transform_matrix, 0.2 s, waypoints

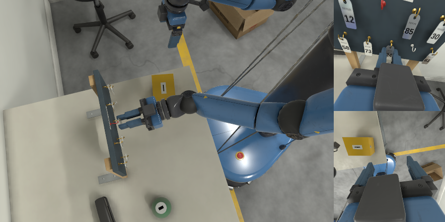R 373 -250 213, 17 0 -98, 0 -100 0, 94. L 594 0 159, 99 0 -10, 0 -100 -1, 19. Base. Camera 511 270 999, -7 -30 -95, -97 26 -1
right matrix: 0.985 0.002 0.173 0.373 0.002 -1.000 -0.001 -0.250 0.173 0.001 -0.985 0.213; gripper: 0.094
left matrix: 0.101 0.002 0.995 0.594 -0.006 -1.000 0.003 0.000 0.995 -0.007 -0.101 0.159; gripper: 0.019
base: 0.000 0.000 0.000

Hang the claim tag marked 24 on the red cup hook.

right matrix: 0.985 0.002 0.173 0.373 0.002 -1.000 -0.001 -0.250 0.173 0.002 -0.985 0.213
left matrix: 0.241 -0.004 0.971 0.590 -0.004 -1.000 -0.003 0.001 0.971 -0.003 -0.241 0.162; gripper: 0.014
